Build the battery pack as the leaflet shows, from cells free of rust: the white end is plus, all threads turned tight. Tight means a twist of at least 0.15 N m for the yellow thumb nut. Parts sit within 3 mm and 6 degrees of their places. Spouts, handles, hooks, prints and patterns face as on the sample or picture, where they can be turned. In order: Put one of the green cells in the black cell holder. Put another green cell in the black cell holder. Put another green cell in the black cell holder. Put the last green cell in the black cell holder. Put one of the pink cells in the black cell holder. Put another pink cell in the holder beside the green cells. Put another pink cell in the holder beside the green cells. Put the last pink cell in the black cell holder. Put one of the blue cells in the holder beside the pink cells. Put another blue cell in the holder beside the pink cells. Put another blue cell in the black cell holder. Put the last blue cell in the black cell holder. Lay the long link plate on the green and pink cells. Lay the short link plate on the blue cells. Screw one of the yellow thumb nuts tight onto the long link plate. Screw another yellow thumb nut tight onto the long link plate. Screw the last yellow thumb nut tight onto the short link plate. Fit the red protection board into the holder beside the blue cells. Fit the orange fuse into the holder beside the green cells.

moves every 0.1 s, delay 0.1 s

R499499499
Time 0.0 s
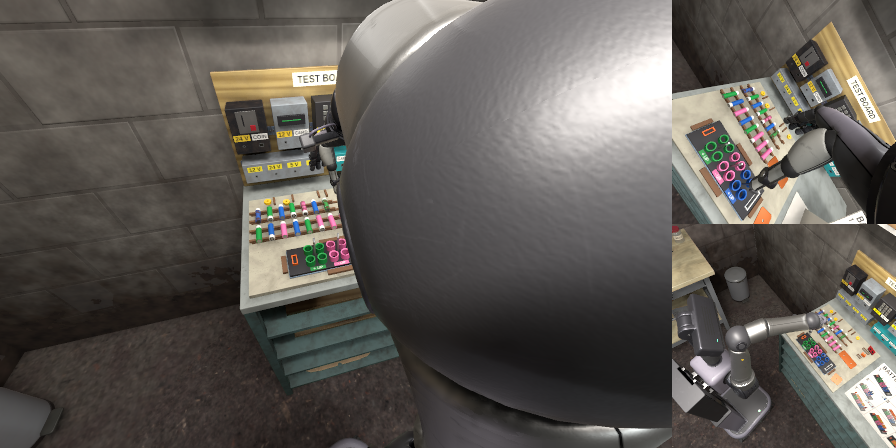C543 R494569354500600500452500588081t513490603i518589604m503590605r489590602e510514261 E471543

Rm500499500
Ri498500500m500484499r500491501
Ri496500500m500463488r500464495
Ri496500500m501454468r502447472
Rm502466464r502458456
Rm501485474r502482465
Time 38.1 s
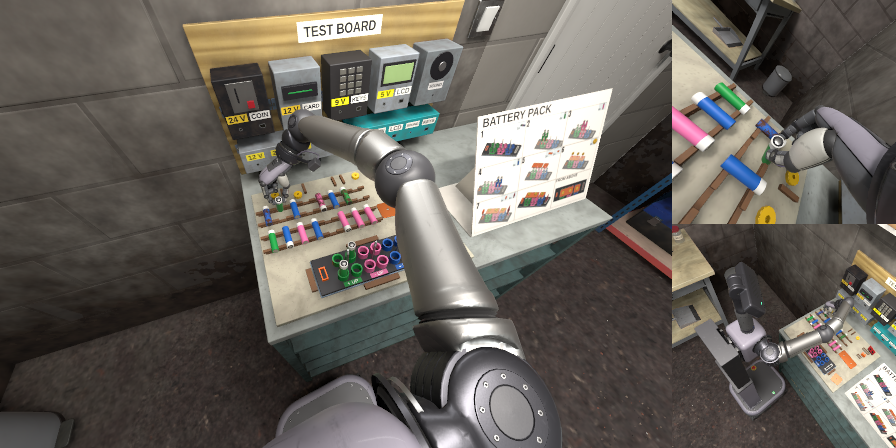C552 R461621362504599487406500467006t513525604i513551605m505537557r491535551e524569319 E475552

R500462498
hold
hold
hold
hold
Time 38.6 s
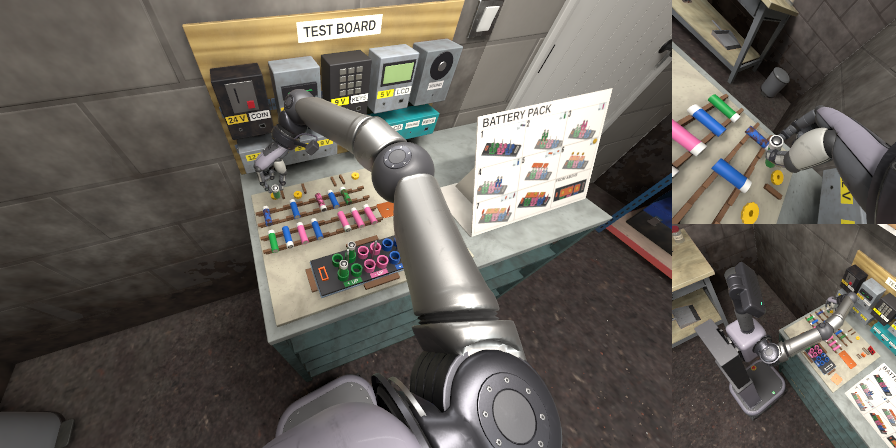C552 R461612362504599487406500467006t513525604i513551605m505537557r491535551e524564319 E475552

hold
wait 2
R500498498
R500498497
hold
hold
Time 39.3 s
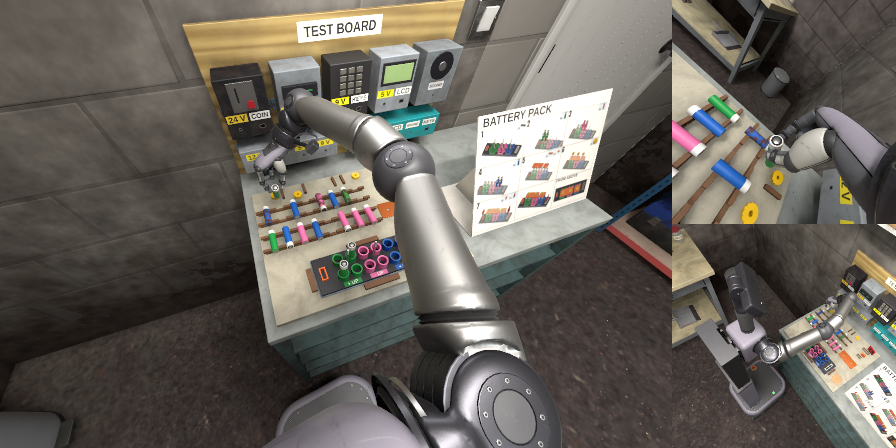C552 R461611361504599487406500467006t513525604i513551605m505537557r491535551e524564319 E475552

hold
hold
R508498490496497497500
R518496480492493495500
R531495467489491493500e529494501
R540494457488490493500
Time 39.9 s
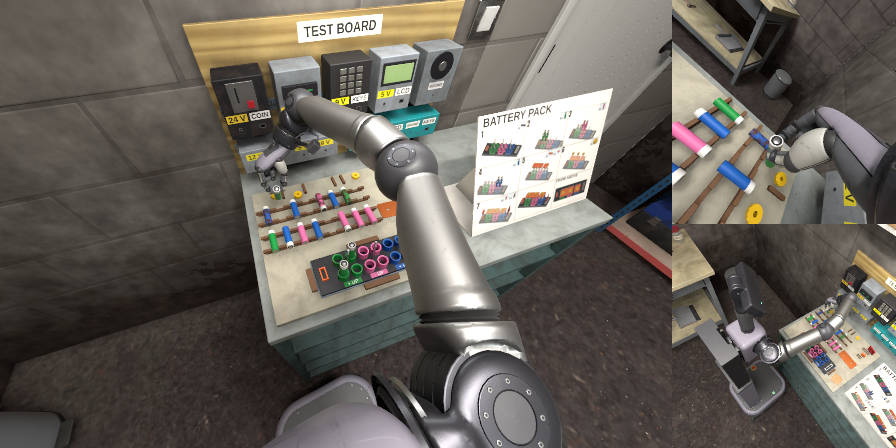C552 R463611359506599484406500465006t513525604i513551605m505537557r491535551e526563319 E475552

R546493451487489492500
R549493448487489492500
R549495447487489492500
R550497446487489492500
R550501446486489492500
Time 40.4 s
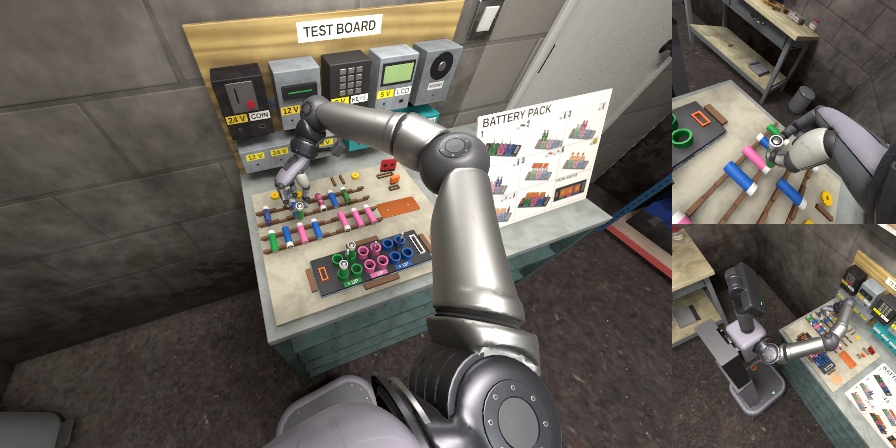C552 R480609342519594470412503452006t513525604i513551605m505537557r491535551e543560317 E475552

R549505447486489492500
R540510456486489492500
R530514466487490492500e516509497
R517512479490492494500e505510501
hold
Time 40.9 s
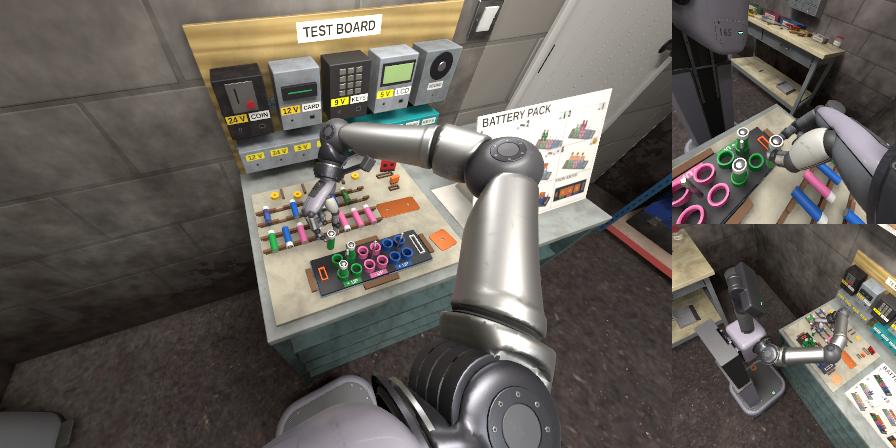C552 R497611323533585458420502440006t513525604i513551605m505537557r491535551e556560314 E475552

hold
R501500498
hold
hold
hold
hold
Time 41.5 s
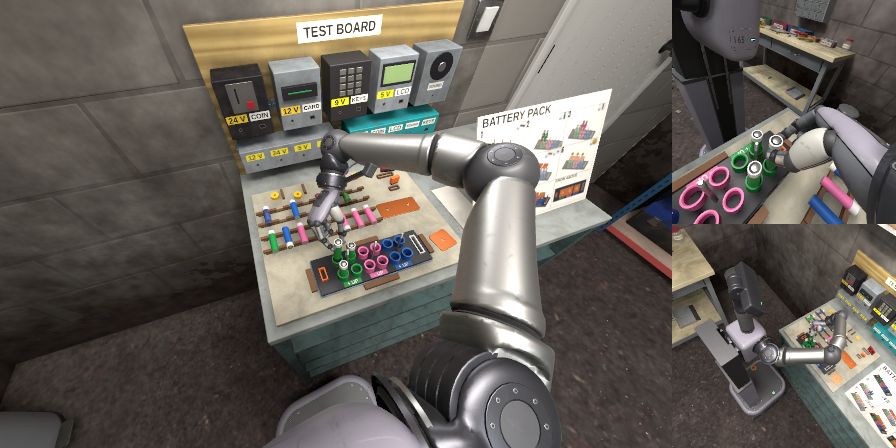C552 R500613321537581455423501436006t513525604i513551605m505537557r491535551e557562314 E475552

hold
R499500500
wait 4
R499501498499500498500i501494499
R498502498497500497500
R498504498
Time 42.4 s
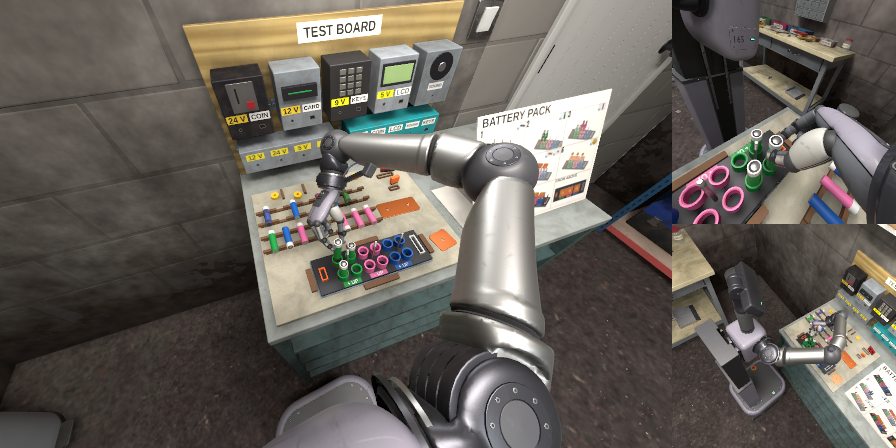C552 R499614321538581455423501437006t513525604i513551606m505537557r491535551e557562315 E475552

R499506499
R500513499
R500519499
R499517499
R499511499
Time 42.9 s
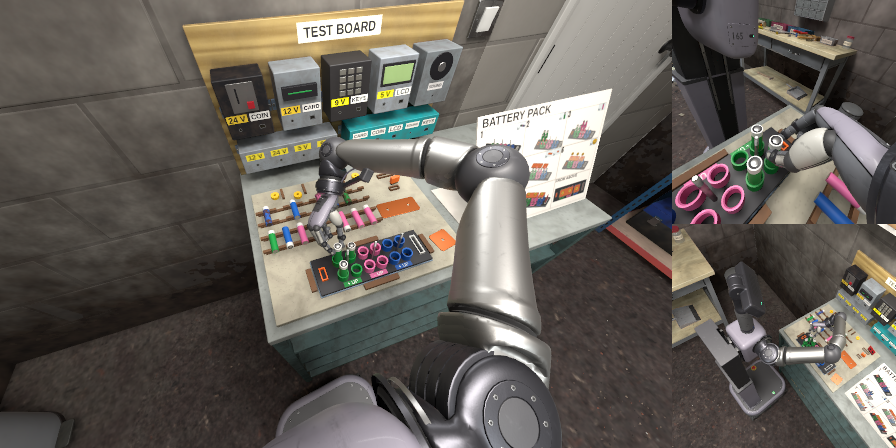C552 R499618321539579453423501437006t513526604i513551606m505537557r491535551e555563315 E475552

hold
hold
hold
hold
Rt500503499i500497499
R499500499t499500500i500499500
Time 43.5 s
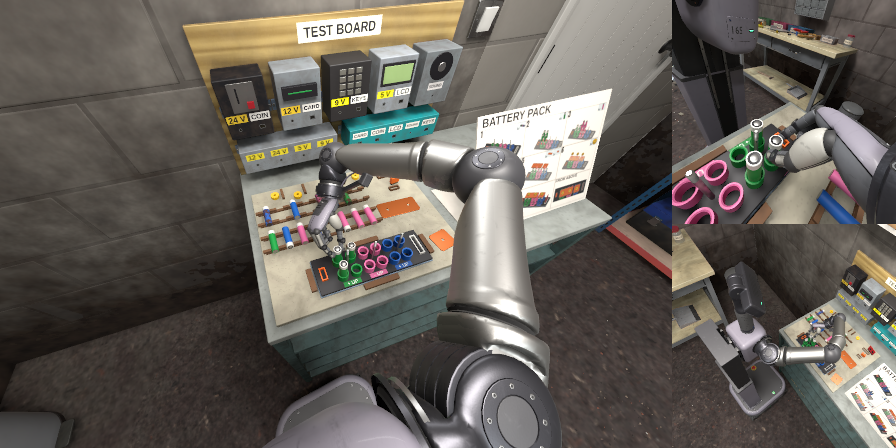C552 R499620321539579453423501436006t513525604i513552606m505537557r491535551e554564316 E475552

Rt500498500i500501500
Rt500497500i500503500
Rt501497500i500504500
hold
Rt501500500i499503500m500500502r500500501
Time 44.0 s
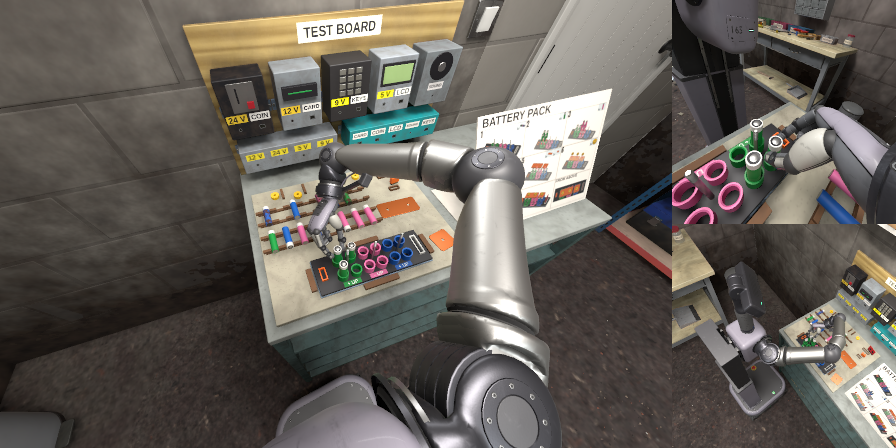C552 R499620321539579453423501437012t513522605i513555606m505537557r491535551e554564316 E475552

Rt500501500i500501499m500499503r500499503
R500499499i500500499m500499503r500499504
Rm500499503
R500491499m500500502
R500478499m500500502r500500501
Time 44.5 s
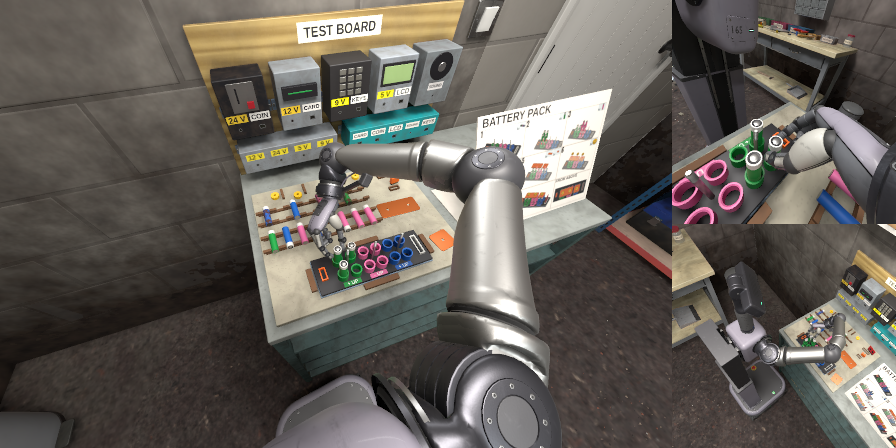C552 R499620321539579453423501436011t513522605i513556605m506536561r491534555e554564316 E475552

R490473505503502501500t500502500i500499500m500501502
R473479514507506504500t500505499i500495499m500501500r500500499
R457490524512509507500t500503500i500497500m500501501r500500501
R446500530515511509500t500502500i500498500m499500500r500500501
R442506533517512510500t500504499i500497499m500500498r500500499
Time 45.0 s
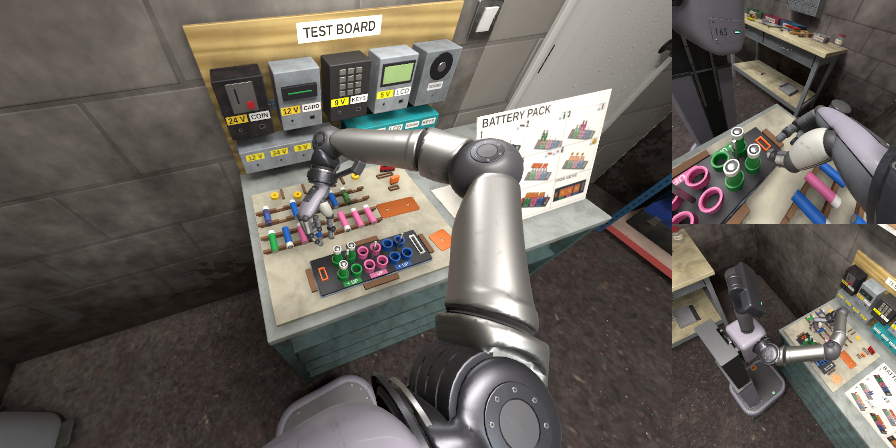C552 R491614325533584457419502441007t513526604i513553605m506537562r492534555e552561316 E475552

R441509533517513510500t500501500i500499500m500499500r500500499
R440511534517513510500t500503499i500496499m500500499r500500498
R440513533517513510500t500499500i500501500m500500501r500500501e467509505
R445514531518513510500t500503499i500498499m500500499r500500499
R455514525518513511500t500499500i500501500m500500501r500500501
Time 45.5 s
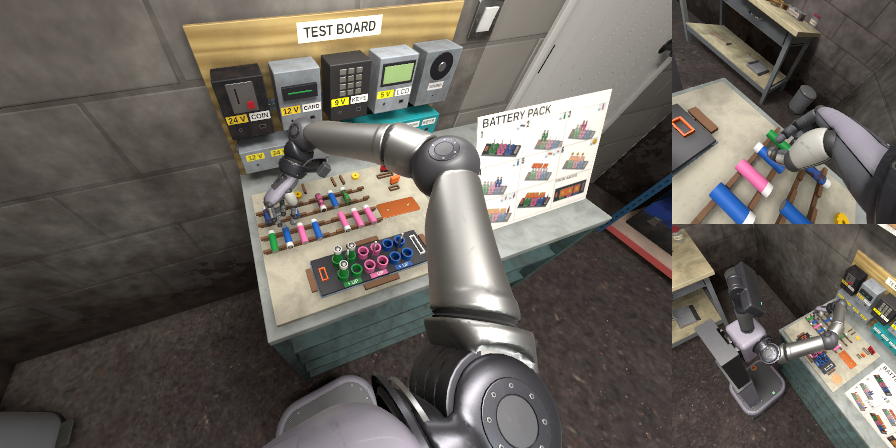C552 R469618339516595473410503456003t513528604i513551604m505536561r492534554e539562319 E475552

R468511517515511509500t500502500i500498500m500500499r500500499
R482507509510508507500m500500498r500500498
Rm500500497
Rt500497501i500503501m500500502r500500502
Rm500500502
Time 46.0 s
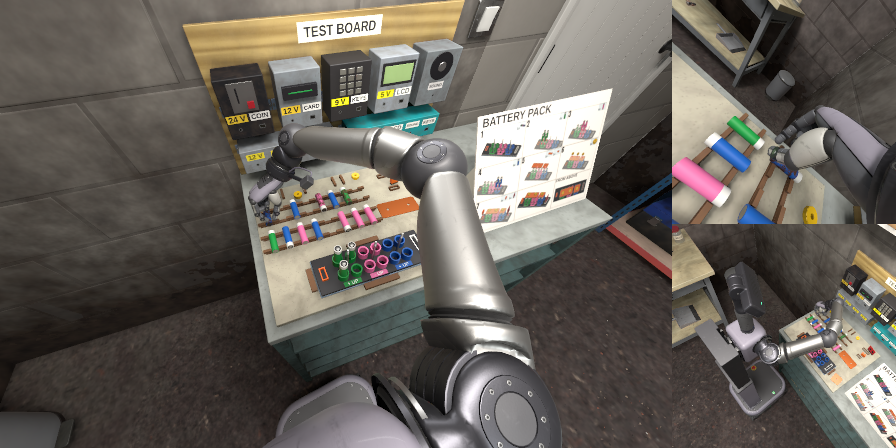C552 R458622345505599486406500467000t513530604i513549604m505536559r492534553e535563319 E475552

R499499499501500500500
Rm500500501
R500508499
R500523499
R501530497
R502524493
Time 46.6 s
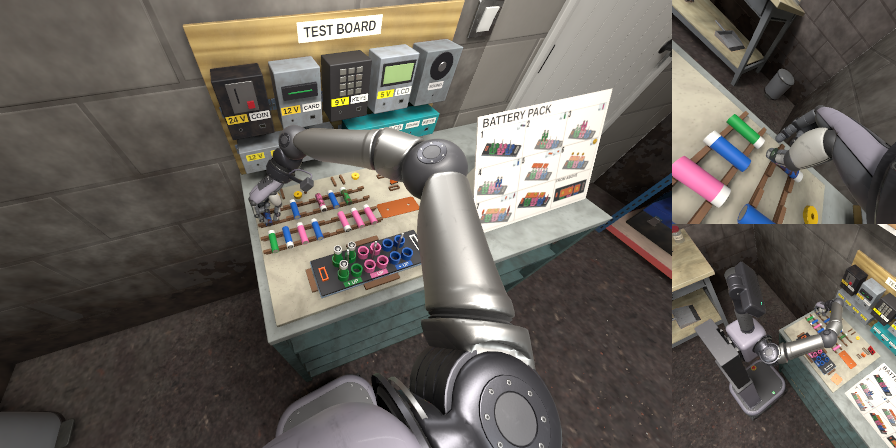C552 R458624346504599487406500467005t513527605i513552605m505536562r491534555e535564319 E475552

R502513490
R502504490
R500500491
R495499492
R494499490t499496500i499503500
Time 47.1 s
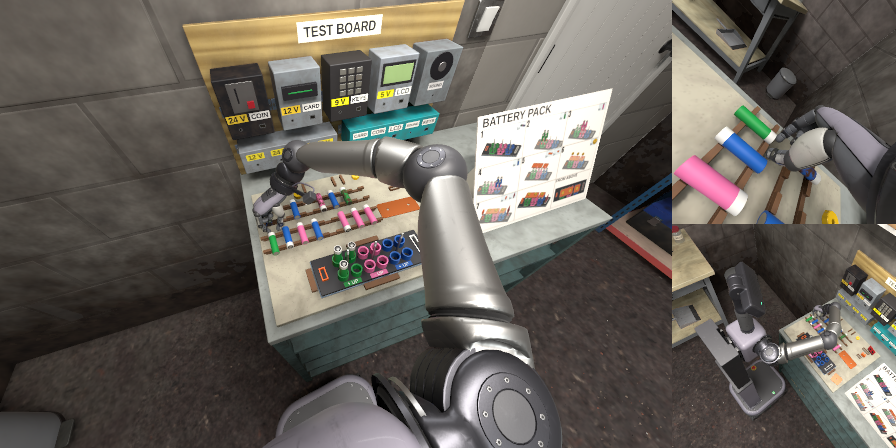C552 R459630343504599487406500467005t513527605i513552605m505536562r491534555e537566320 E475552

R497500485
R501502484t500497500
R503504487
R502505492
R501505495500500499500
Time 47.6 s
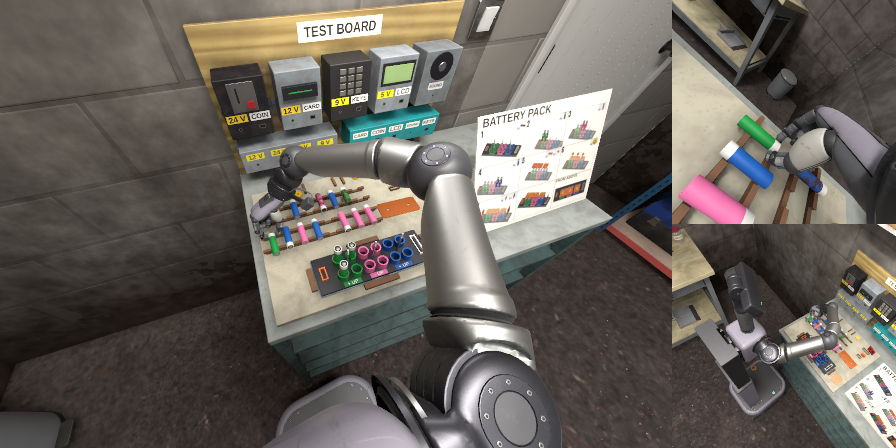C552 R458630339504599487406500467009t512524604i513555605m505536562r491534555e538564319 E475552

hold
Rt502505500i501495500
hold
Ri500495500
R499505498t502505500i499500500
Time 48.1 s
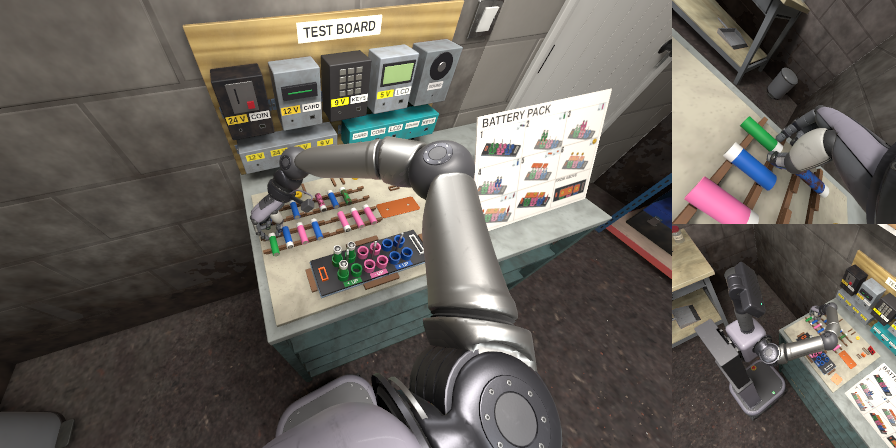C552 R458630338505599488405501467007t510525604i513553606m505536562r491534555e538564319 E475552

Rt502505500
Rt501504499i501494498
Ri502491498m500500498r500500498
Rm500500497
R499497498504500502500t500505498i501493498r500500497
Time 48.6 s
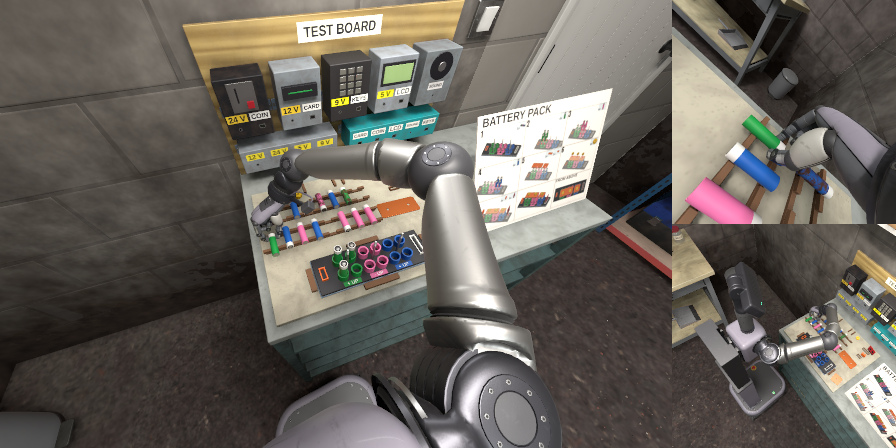C552 R459632338505599487406501467005t512526605i513552606m506536562r491534555e538565319 E475552

R500491497512500504500m500500497
R499489503518500506500
R495490513521500507500m500500498r500501498
R494494517521500508500
R495496511521499507500e511491496
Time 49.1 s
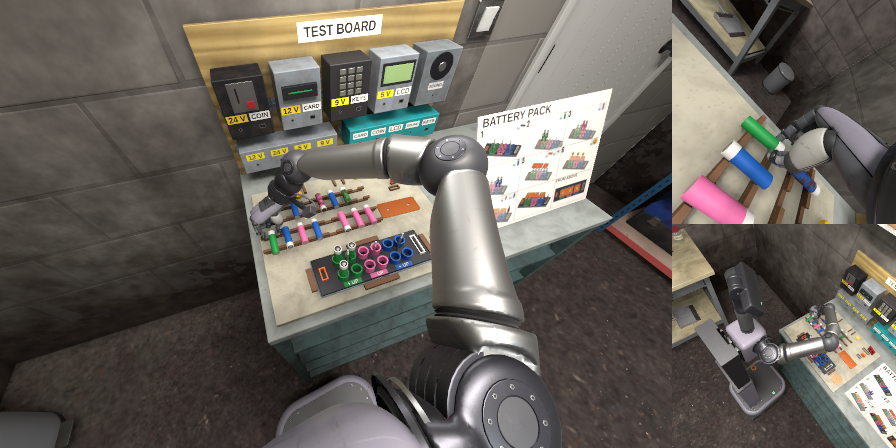C552 R458629340499600504405501468006t512526604i513551605m506537557r491535551e542560318 E475552

R499497502520499507500
R501496494517499506500
R503493489
R503488486503500501500
R505485483496500499500
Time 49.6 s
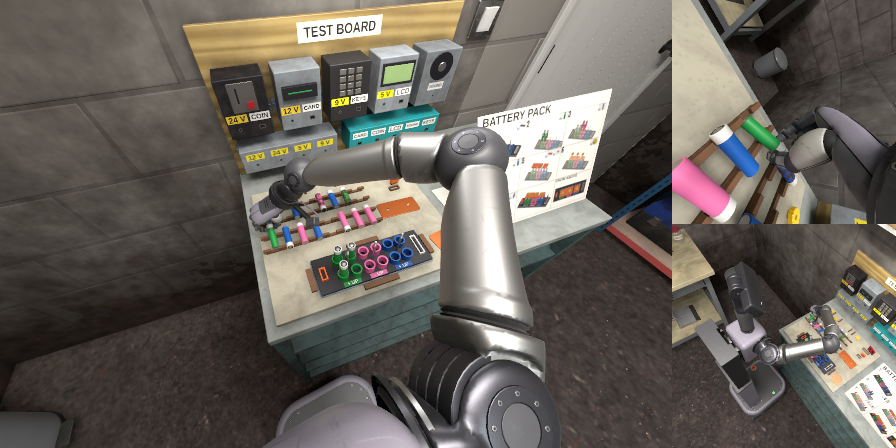C552 R457628342491596527406501467006t511526604i513552605m506537557r491535550e546556316 E475552

R507484480493500497500
R507486478491500497500
R507490476491500496500
R507484478492500497500
R506468482
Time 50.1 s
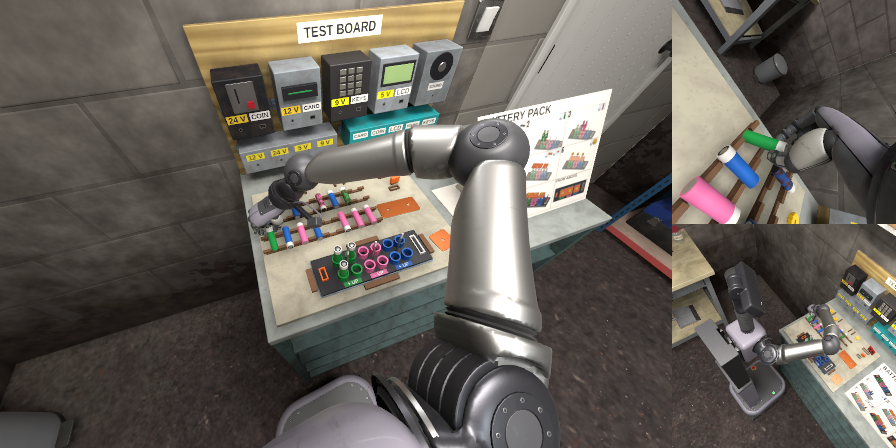C552 R459623335494598519406500467006t511526604i513552605m506537557r491535550e548553314 E475552

R504462487497500499500
R501469492
R500483495
hold
R499497499
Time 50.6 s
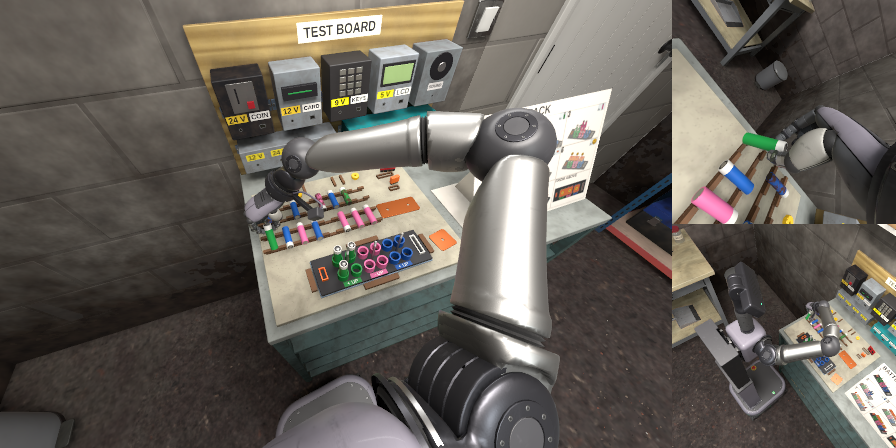C552 R461613330496599514406501467006t511526604i513552605m506537557r491535550e551548312 E475552

hold
hold
R506487497503497502500
R514475494506493504500
R529463488509490506500
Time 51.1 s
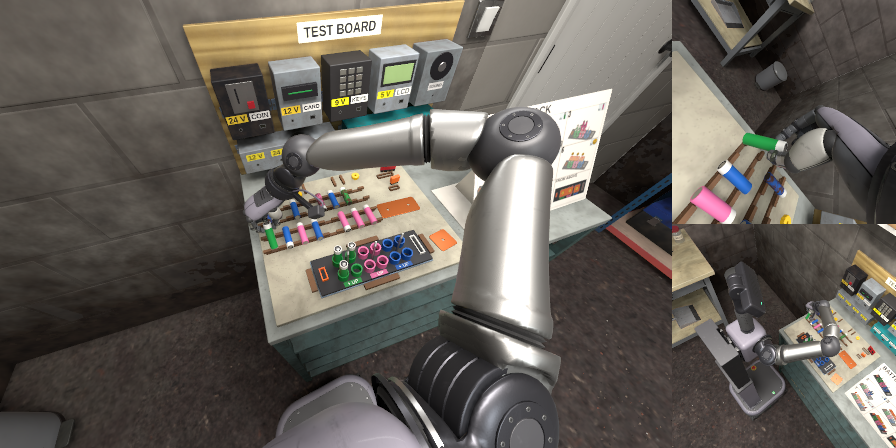C552 R462611330495599515406500466006t511526604i513552605m506537557r491535550e552548311 E475552

R544458483511489507500
R556459479511489507500
R564464477511489507500e573533463
R569474475511488507500
R572484474511488507500
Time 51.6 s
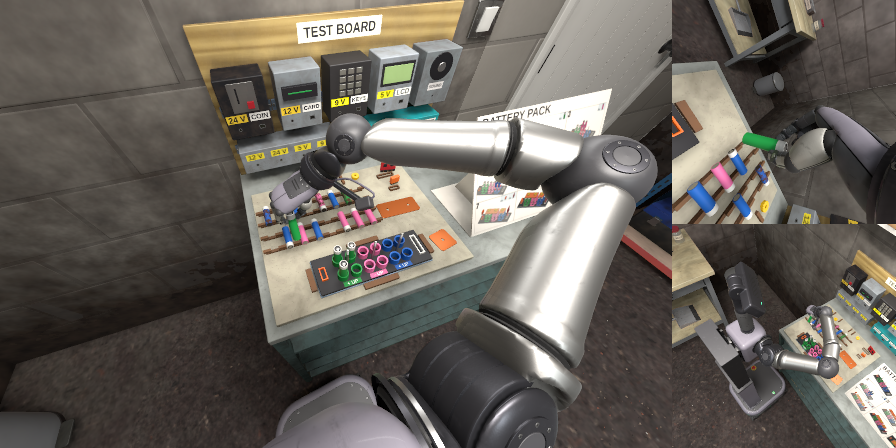C552 R480596324482595527412497453006t511526604i513552605m506537557r491535550e573551302 E475552

R572498474511488507500
R569514475511488506500
R558534478510488506500
R546550482510488506500
R530554487510489506500
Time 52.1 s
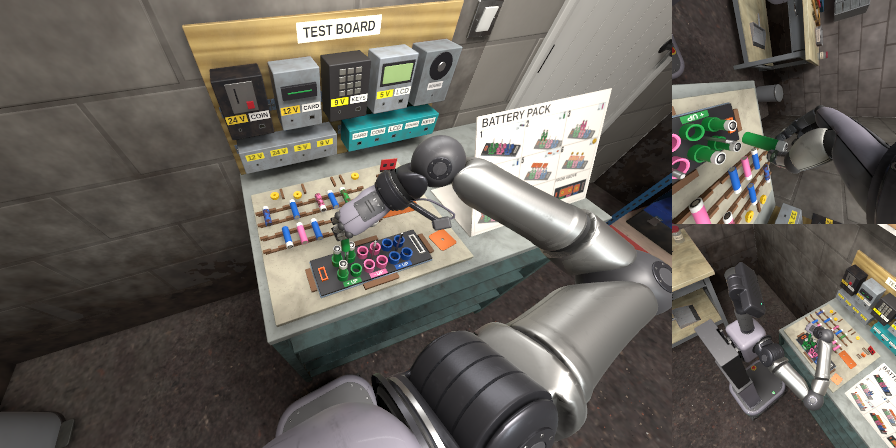C552 R505599315468587537421497439006t511526604i513552605m506537557r491535550e595580283 E475552

R517549492510489506500
R508533495508492504500
hold
hold
hold
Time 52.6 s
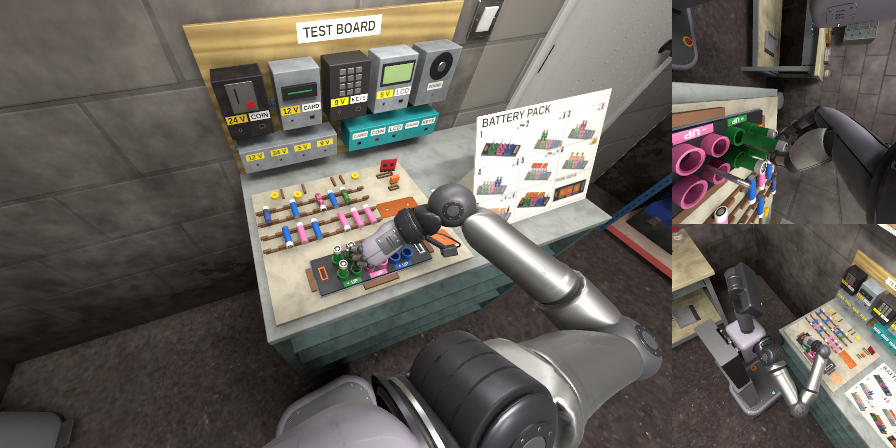C552 R511613313458581542428499430006t511526604i513552605m506537557r491535550e597600267 E475552

R499500500
hold
hold
hold
R499499501
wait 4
